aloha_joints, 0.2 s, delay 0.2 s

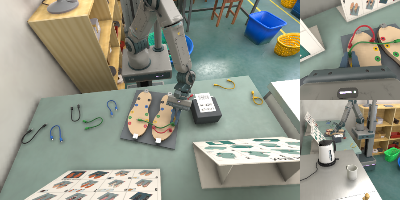R joints -34 30 -2 121 -90 39 140, 567 158 852, 67 -33 -67, -45 -89 -1, 10. Torso joints 424. Camera 884 64 1516, -57 -2 -82, 8 99 -8
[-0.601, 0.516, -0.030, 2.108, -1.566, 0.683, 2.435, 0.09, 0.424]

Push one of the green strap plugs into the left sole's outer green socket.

[-0.599, 0.548, -0.033, 2.106, -1.595, 0.673, 2.472, 0.00, 0.424]
